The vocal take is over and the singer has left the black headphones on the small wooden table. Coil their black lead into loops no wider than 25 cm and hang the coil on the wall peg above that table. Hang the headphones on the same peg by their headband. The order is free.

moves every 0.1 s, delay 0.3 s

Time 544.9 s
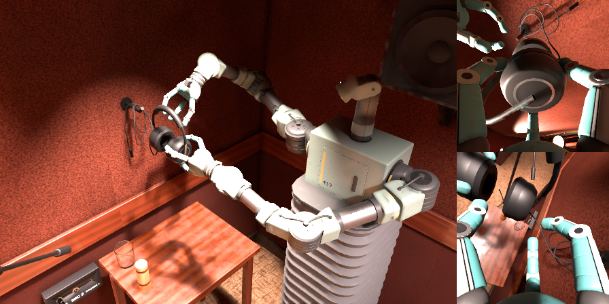C533 R448669573442558442427495568066t500423646i520512646m480511646e533669643 L458684539427495568497600504081t500549646i542477646m458477646e554698453

hold
hold
R497504494500500501500
R492509487
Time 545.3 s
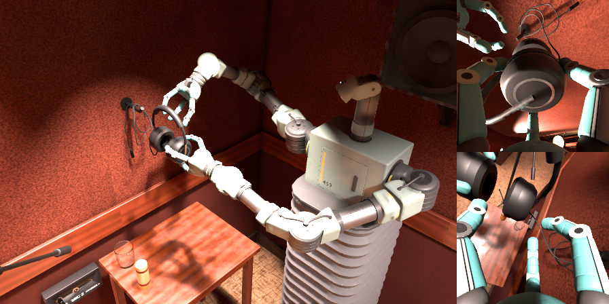C533 R448669573442558442427495568066t500422646i520512646m480511646e533669643 L458684539427495568497600504081t500549646i542477646m458477646e554698453

R488514481
R486516479
R486516481
R488514483e482507492
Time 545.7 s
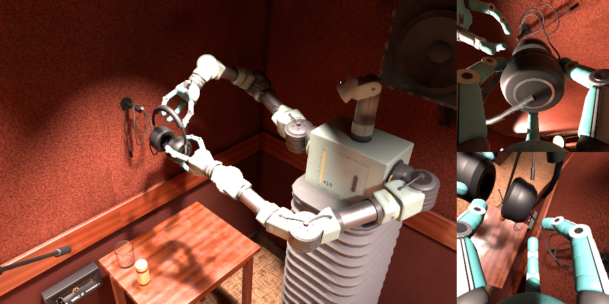C533 R446672570442558442427495568066t500422646i520512646m480511646e530670641 L458684539427495568497600504081t500549646i542477646m458477646e554698453

R490512486
R492510486499500501500
R495508487
R498507487
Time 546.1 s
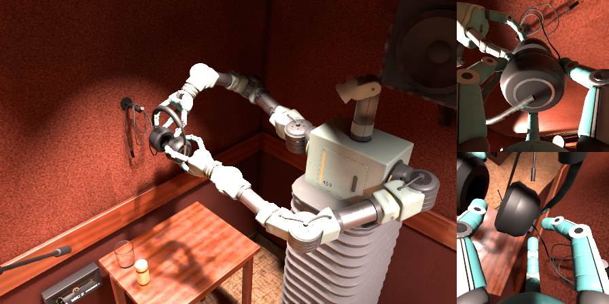C533 R440678563442558442427495568066t500422646i520512646m480511646e524672639 L458684539427495568497600504081t500549646i542477646m458477646e554698453

Ri501497501
R502501496i501496501
Ri500498500
L503498501500500501500
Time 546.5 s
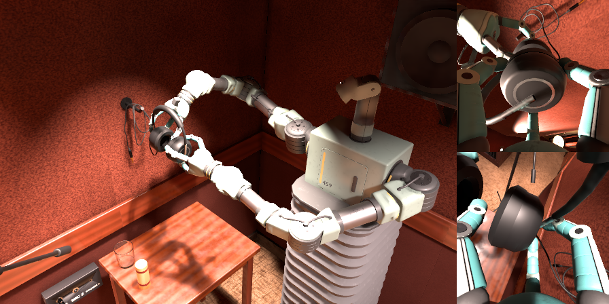C533 R438682559442557442427495568067t500422646i520512647m480511646e521672637 L458684539427495568497600504081t500549646i542477646m458477646e554698453

Ri498498498
R502498499i498499498
Ri498499498
Rt500504500m503498500
